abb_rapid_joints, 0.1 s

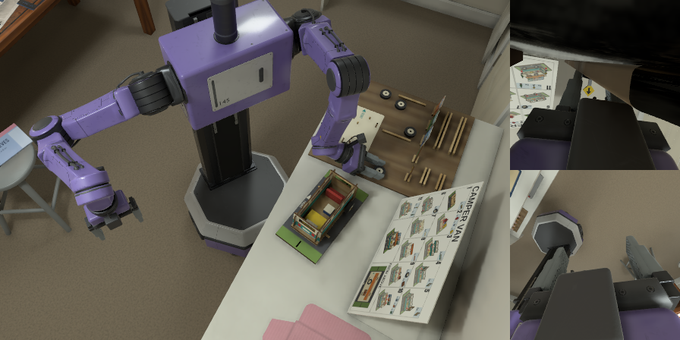R joints 135 109 67 124 -26 -152 82, 330 -460 230, 0 0 -100, 0 -100 0, 94. L joints 115 -10 7 124 -96 -85 31, 439 327 28, 59 69 -42, -76 65 0, 39. Torso joints 740. Base. Camera 900 -333 1298, -45 21 -87, 46 89 -3
T_ROB_R: MoveAbsJ [134.9,108.5,67.5,124.2,-25.9,-151.9,82.0], vmax, fine, tool0;
T_ROB_R: g_MoveTo 94.0;
T_ROB_L: MoveAbsJ [115.4,-9.7,7.4,123.7,-96.3,-84.9,31.2], vmax, fine, tool0;
T_ROB_L: g_MoveTo 38.8;
Set_torso [739.9];
Set_base [0.0,0.0,0.0];

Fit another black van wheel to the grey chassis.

T_ROB_R: MoveAbsJ [134.9,108.6,67.5,124.3,-25.9,-152.0,82.0], vmax, fine, tool0;
T_ROB_L: MoveAbsJ [119.4,-8.5,8.5,126.0,-96.6,-83.2,28.6], vmax, fine, tool0;
T_ROB_L: g_MoveTo 28.9;
